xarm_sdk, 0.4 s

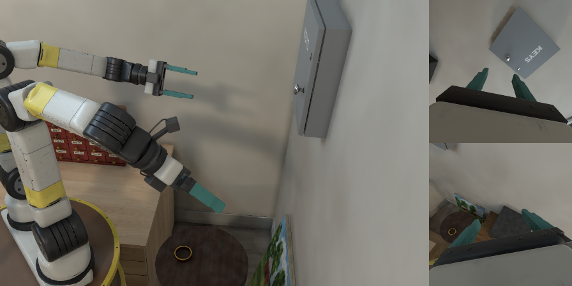R 308 -514 1381, 58 -36 -73, -14 -93 34, 110. L 601 -85 1372, 60 -79 -6, 39 22 90, 64. Camera -102 -1005 1999, 53 60 -59, 77 -64 3
right.set_servo_cartesian([308.3, -514.1, 1380.8, 155.2, -36.2, 6.5])
right.set_gripper_position(850)
left.set_servo_cartesian([601.5, -84.8, 1372.5, 94.0, 26.2, 39.0])
left.set_gripper_position(496)

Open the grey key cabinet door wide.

right.set_servo_cartesian([308.4, -514.3, 1380.7, 155.2, -36.3, 6.5])
left.set_servo_cartesian([666.8, -165.8, 1381.7, 92.8, 15.6, 41.0])
